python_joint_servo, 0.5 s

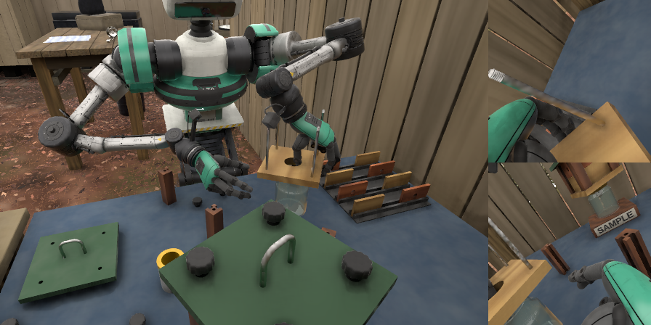R joints 42 51 -65 131 -12 -41 142, 462 23 92, 27 90 -35, 96 -28 1, 96, tips 15 -12 123, 24 106 124, 6 106 125, -10 40 66, -21 40 60. L joints 120 32 -109 99 76 -105 114, 530 170 142, -14 10 -99, -58 -82 0, 43, tips 16 -15 124, 24 -73 125, 7 -73 125, -11 -43 56, -22 -42 51. Torso joints 197. Base. Camera 1057 -170 513, -82 26 -51, 30 95 0
right.servo_j([0.732, 0.888, -1.142, 2.293, -0.214, -0.713, 2.471])
right.gripper.move(0.096)
right.move_thumb(0.015, -0.012, 0.123)
right.move_index(0.024, 0.106, 0.124)
right.move_middle(0.006, 0.106, 0.125)
right.move_ring(-0.010, 0.040, 0.066)
right.move_little(-0.021, 0.040, 0.060)
left.servo_j([2.093, 0.556, -1.898, 1.729, 1.333, -1.826, 1.983])
left.gripper.move(0.043)
left.move_thumb(0.016, -0.015, 0.124)
left.move_index(0.024, -0.073, 0.125)
left.move_middle(0.007, -0.073, 0.125)
left.move_ring(-0.011, -0.043, 0.056)
left.move_little(-0.022, -0.042, 0.051)
torso.move(0.197)
base.move(0.000, 0.000, 0.000)

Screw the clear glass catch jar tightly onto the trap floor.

right.servo_j([0.671, 0.630, -1.158, 2.072, -0.397, -0.729, 2.528])
right.move_thumb(0.015, -0.013, 0.123)
left.servo_j([2.095, 0.557, -1.895, 1.729, 1.337, -1.828, 1.981])
left.gripper.move(0.028)
left.move_thumb(0.018, -0.051, 0.115)
left.move_index(0.022, -0.055, 0.121)
left.move_middle(0.006, -0.056, 0.120)
left.move_ring(-0.011, -0.043, 0.055)
